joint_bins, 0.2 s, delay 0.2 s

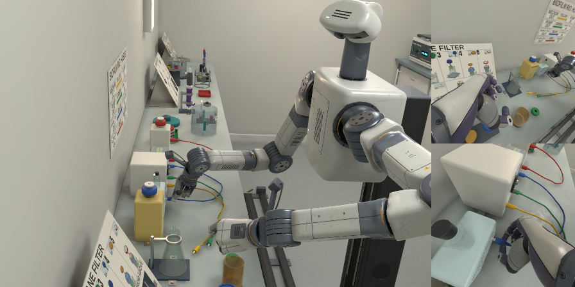R joints 12 24 -22 96 -2 -90 122, 538 -297 29, 39 23 -89, -2 -97 -26, 2, tips 17 34 106, 18 57 108, 6 45 62, -10 43 56, -22 42 51. L joints 60 97 -89 127 132 -19 -9, 379 261 243, -12 -70 -71, -99 17 0, 21, tips 17 -22 106, 17 -72 107, 6 -44 74, -10 -40 66, -21 -39 60. Torso joints 781. Base. Camera 515 1228 870, -8 -93 -37, -100 6 6

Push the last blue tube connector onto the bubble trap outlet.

133 125 127 122 127 129 127 0 128 128 128 128 128 128 128 128 128 128 128 128 128 128 128 128 127 128 127 129 127 127 56 128 128 128 128 128 128 128 128 128 128 128 128 128 128 128 128 128 128 128
